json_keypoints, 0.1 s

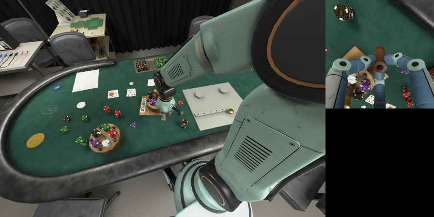R 314 30 957, 0 -1 -100, 15 99 -1, 16, tips 0 -16 145, 14 8 145, -13 8 146. Base. Camera 39 179 1477, 51 -25 -83, -44 -90 0
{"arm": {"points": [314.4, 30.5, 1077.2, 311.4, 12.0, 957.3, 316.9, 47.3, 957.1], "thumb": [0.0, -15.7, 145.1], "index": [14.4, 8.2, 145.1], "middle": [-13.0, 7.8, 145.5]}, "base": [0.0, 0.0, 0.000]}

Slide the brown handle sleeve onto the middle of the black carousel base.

{"arm": {"points": [326.8, 82.9, 1083.7, 325.5, 73.4, 963.6, 328.8, 94.2, 963.8], "thumb": [0.0, 5.4, 132.8], "index": [-13.5, -7.8, 124.2], "middle": [15.9, -9.1, 123.6]}, "base": [0.1, -0.1, 0.000]}
